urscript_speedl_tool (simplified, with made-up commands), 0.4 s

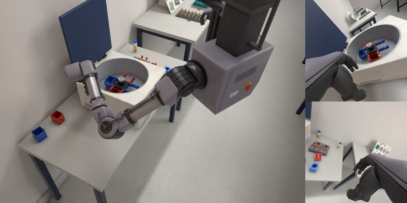R 376 781 1474, 1 100 0, -57 0 82, 53, tips 15 13 124, 24 81 125, 5 81 125, -11 40 66, -27 38 59. L -305 921 997, 0 100 0, -10 0 -100, 61, tips 15 -9 124, 24 -85 125, 5 -85 125, -11 -40 66, -27 -37 59. Base. Camera 1183, 3 71 70, 100 -4 0

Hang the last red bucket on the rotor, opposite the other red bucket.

right: speedl(in_tool([0.000, 0.000, 0.000, 0.00, 0.00, 0.00]), a=5)
right: rq_move(115)
right: set_thumb([0.000, 0.000, 0.000])
right: set_index([0.000, 0.000, 0.000])
right: set_middle([0.000, 0.000, 0.000])
right: set_ring([0.000, 0.000, 0.000])
right: set_little([0.000, 0.000, 0.000])
left: speedl(in_tool([0.000, 0.000, 0.000, 0.00, 0.00, 0.00]), a=5)
left: rq_move(92)
left: set_thumb([0.000, 0.000, 0.000])
left: set_index([0.000, 0.000, 0.000])
left: set_middle([0.000, 0.000, 0.000])
left: set_ring([0.000, 0.000, 0.000])
left: set_little([0.000, 0.000, 0.000])
set_base([-0.083, 0.246, -0.332])
